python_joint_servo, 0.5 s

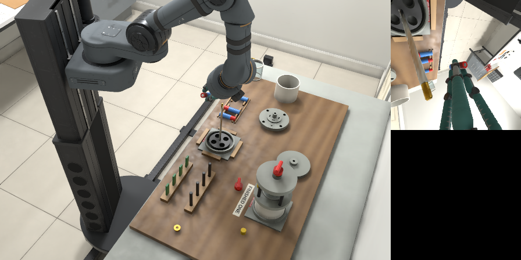R joints 12 5 43 130 23 50 -6, 388 40 160, -32 53 -78, -86 -51 1, 22. Torso joints 908. Base. Camera 482 -1012 1070, -9 69 -72, 99 13 0
arm.servo_j([0.209, 0.095, 0.758, 2.275, 0.408, 0.881, -0.108])
arm.gripper.move(0.022)
torso.move(0.908)
base.move(0.000, 0.000, 0.000)

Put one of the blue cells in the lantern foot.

arm.servo_j([0.342, 0.218, 0.743, 2.360, 0.459, 0.840, 0.390])
arm.gripper.move(0.020)
